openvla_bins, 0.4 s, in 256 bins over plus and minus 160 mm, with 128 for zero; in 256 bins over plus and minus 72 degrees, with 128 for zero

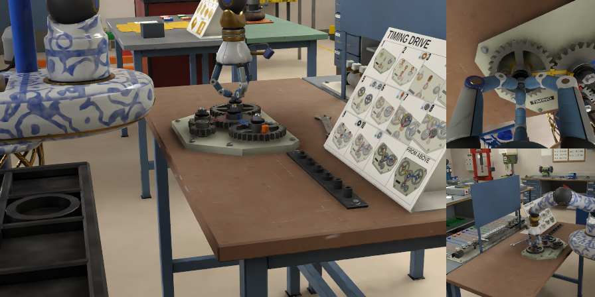R 31 -134 1830, 3 96 29, -61 24 -75, 14, tips 0 -14 131, 13 8 132, -13 7 132. Base. Camera 452, -3 -96 -28

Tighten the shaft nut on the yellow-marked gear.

128 128 128 128 116 124 35 128 124 129 133 131 130 122 132 130 128 128 128
